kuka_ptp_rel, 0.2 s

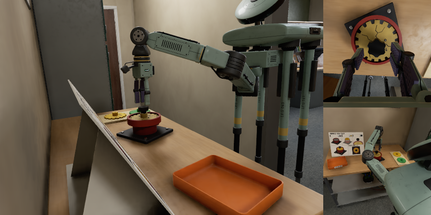R joints -29 109 76 70 -103 -107 141, 808 -81 148, 3 -1 -100, -10 -99 1, 55. Torso joints 524. Camera 1252 691 317, -55 -80 -22, -82 58 -5

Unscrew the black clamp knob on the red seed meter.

PTP_REL {A1 0.61, A2 -0.76, A3 1.83, A4 -0.71, A5 -0.42, A6 0.59, A7 1.46}
GRIP(53.4)
